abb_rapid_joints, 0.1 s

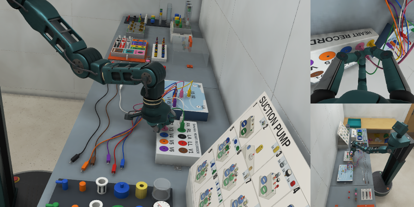R joints 44 52 54 1 -101 -96, 547 -318 75, 45 48 -75, 42 63 65, 1, tips 0 0 148, 12 7 151, -11 6 150. Torso joints 628. Base. Camera 242 -1289 705, 23 85 -48, 97 -22 9
MoveAbsJ [44.2,51.6,53.8,1.4,-101.1,-96.2], vmax, fine, tool0;
g_MoveTo 0.7;
Set_thumb [0.0,0.2,147.5];
Set_index [11.6,6.7,151.3];
Set_middle [-10.7,6.2,150.4];
Set_torso [628.5];
Set_base [0.0,0.0,0.0];

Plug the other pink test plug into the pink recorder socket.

MoveAbsJ [43.9,51.8,51.3,1.2,-99.1,-95.9], vmax, fine, tool0;
g_MoveTo 7.8;
Set_thumb [0.0,4.3,145.4];
Set_index [-17.4,-4.3,130.3];
Set_middle [16.3,-2.8,131.4];
